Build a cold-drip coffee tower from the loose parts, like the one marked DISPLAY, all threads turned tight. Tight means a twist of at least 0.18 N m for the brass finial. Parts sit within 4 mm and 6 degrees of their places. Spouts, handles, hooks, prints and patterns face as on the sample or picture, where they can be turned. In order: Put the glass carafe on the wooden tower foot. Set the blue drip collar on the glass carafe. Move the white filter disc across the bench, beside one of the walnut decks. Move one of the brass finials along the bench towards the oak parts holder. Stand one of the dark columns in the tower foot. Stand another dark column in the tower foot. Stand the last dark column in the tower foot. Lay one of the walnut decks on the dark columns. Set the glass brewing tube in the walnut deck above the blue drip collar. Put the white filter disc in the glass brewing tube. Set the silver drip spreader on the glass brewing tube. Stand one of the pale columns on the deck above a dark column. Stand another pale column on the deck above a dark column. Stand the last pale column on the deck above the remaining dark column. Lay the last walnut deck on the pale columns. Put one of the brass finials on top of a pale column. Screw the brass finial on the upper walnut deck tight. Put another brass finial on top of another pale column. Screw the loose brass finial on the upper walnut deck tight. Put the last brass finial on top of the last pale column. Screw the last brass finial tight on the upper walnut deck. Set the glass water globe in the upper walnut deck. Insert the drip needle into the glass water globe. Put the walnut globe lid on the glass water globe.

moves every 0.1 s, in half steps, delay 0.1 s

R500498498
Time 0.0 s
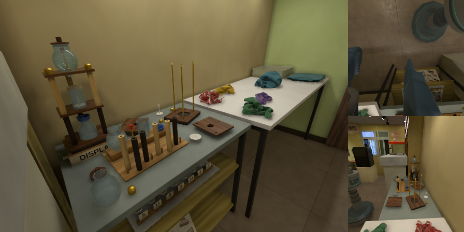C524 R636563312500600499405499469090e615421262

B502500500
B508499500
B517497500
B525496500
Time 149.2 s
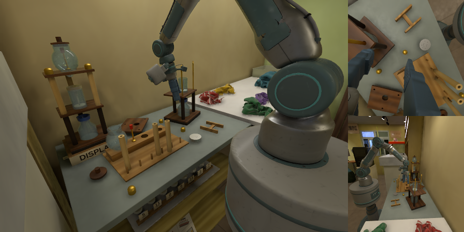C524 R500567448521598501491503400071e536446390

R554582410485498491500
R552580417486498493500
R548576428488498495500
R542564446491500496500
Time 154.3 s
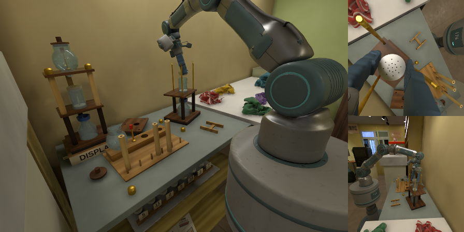C524 R512541487527595484487487402058e539464415

hold
hold
hold
hold
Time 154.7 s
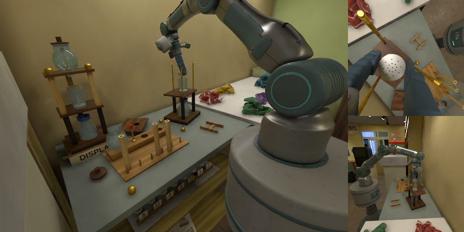C524 R511542487529594484486488402058e538465415

hold
R502498500
R502502500
R502506500502500500500
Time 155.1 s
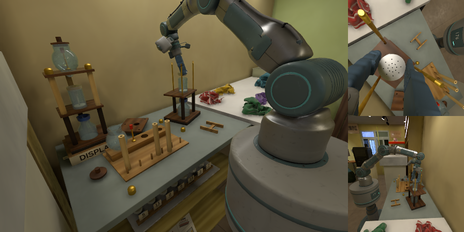C524 R511542487529594484486488402058e538465415

R502506500
R501504498
R501506498
R501506498
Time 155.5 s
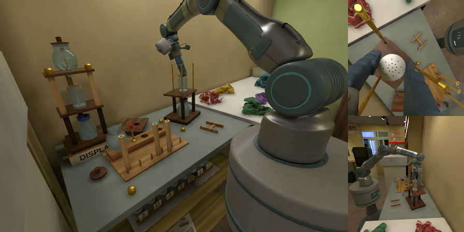C524 R511544488530594485486488402058e538465415

R501506498
R501506498
R504508499
R504508499
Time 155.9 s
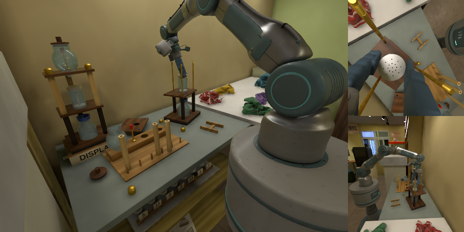C524 R511546488530594485486488402058e537466415

R501508498
R501504498
R501500498
hold
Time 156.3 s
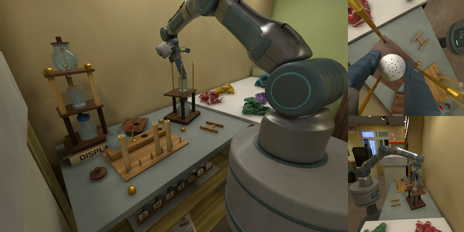C524 R511548488530594485486488402058e537466416

hold
R501498498500500500512
R501498496
hold
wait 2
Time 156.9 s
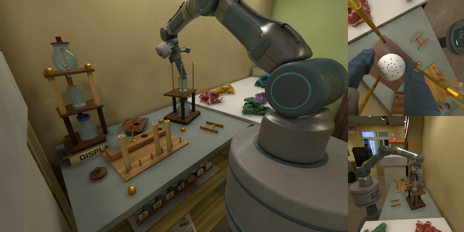C524 R511548487530594485486488402070e537466416

R499488496
R497476497
R492460500
R486454501502502500500
R473464492509516502500
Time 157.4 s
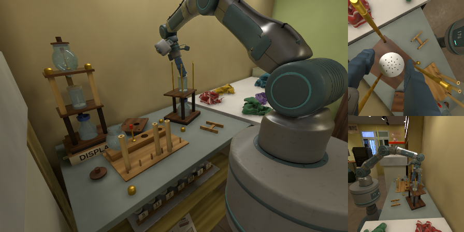C524 R510544487530594485486488402070e537466415

R461478475514530505500
R448492447513532501500
R439504420507528496500
R443520395498520490500
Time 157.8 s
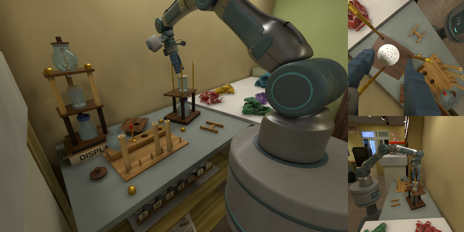C524 R502539483526596487469496405070e535462411

R456530381490512484464
R471536373485510481500
R480536369483510480500
R490536367482512478500
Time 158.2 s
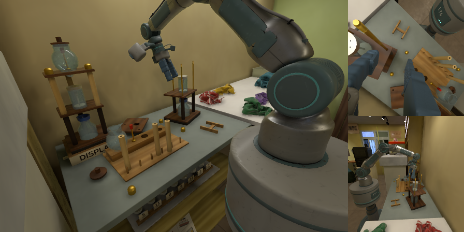C524 R491545458535591480458496409052e528458402

R494538368484514477500
R496538367484516477500
R496538367484516477500
R499538370484516477500
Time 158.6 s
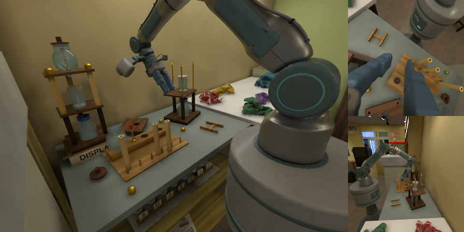C524 R489554430547581466448495414034e522457395

R500536376486516477500
R500532393488516478500
R501530413491514482500
R502526442493512487500
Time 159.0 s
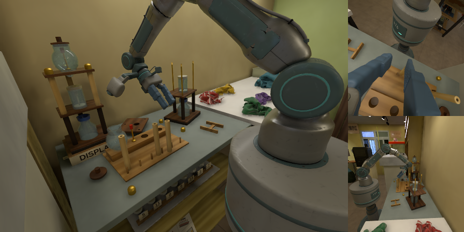C524 R489561407555570456440497420034e515460389

R502518467496508493500
R503508487499506496500
hold
hold
